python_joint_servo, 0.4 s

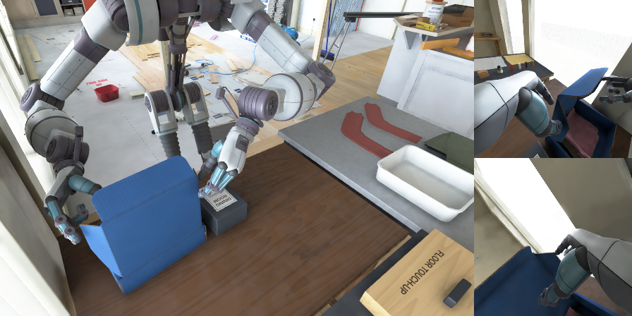R joints -11 42 23 121 6 -23 115, 592 -520 223, 84 44 -31, 49 -86 13, 72, tips 21 -5 153, 21 120 154, 8 55 93. L joints 78 19 -70 101 54 -51 62, 636 -267 235, -28 -57 -78, -89 45 -1, 27, tips 21 -25 153, 22 -91 154, 9 -54 93. Torso joints 509. Base. Camera 1116 -518 736, -63 47 -61, 58 82 3
right.servo_j([-0.192, 0.728, 0.402, 2.118, 0.099, -0.406, 2.001])
right.gripper.move(0.072)
right.move_thumb(0.021, -0.005, 0.153)
right.move_index(0.021, 0.120, 0.154)
right.move_middle(0.008, 0.055, 0.093)
left.servo_j([1.355, 0.327, -1.220, 1.765, 0.951, -0.896, 1.084])
left.gripper.move(0.027)
left.move_thumb(0.021, -0.025, 0.153)
left.move_index(0.022, -0.091, 0.154)
left.move_middle(0.009, -0.054, 0.093)
torso.move(0.509)
base.move(0.000, 0.000, 0.000)

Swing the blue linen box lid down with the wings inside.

right.servo_j([-0.195, 0.711, 0.397, 2.142, 0.087, -0.422, 1.998])
left.servo_j([1.365, 0.322, -1.228, 1.762, 0.971, -0.890, 1.047])
left.move_thumb(0.021, -0.024, 0.153)
left.move_index(0.022, -0.090, 0.154)
left.move_middle(0.009, -0.054, 0.092)
